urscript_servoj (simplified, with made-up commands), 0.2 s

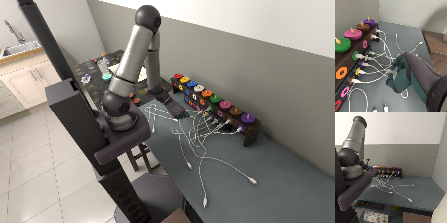R joints -10 43 15 135 87 -56 39, 392 -20 113, 50 -6 -87, -11 -99 0, 2, tips 18 34 106, 18 57 108, 6 45 62, -10 43 56, -22 42 51. Torso joints 777. Base. Camera -40 -634 801, 35 67 -65, 82 -55 -13
servoj([-0.1803, 0.7442, 0.2552, 2.3628, 1.5150, -0.9729, 0.6855])
rq_move(249)
set_thumb([0.018, 0.034, 0.106])
set_index([0.018, 0.057, 0.108])
set_middle([0.006, 0.045, 0.062])
set_ring([-0.010, 0.043, 0.056])
set_little([-0.022, 0.042, 0.051])
set_torso([0.777])
set_base([0.000, 0.000, 0.0000])

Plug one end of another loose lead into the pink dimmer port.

servoj([-0.2787, 0.8284, 0.3040, 2.2332, 1.6107, -1.0460, 0.6341])
rq_move(254)
set_thumb([0.019, 0.045, 0.100])
set_index([0.021, 0.045, 0.100])
set_base([0.000, 0.000, 0.0001])
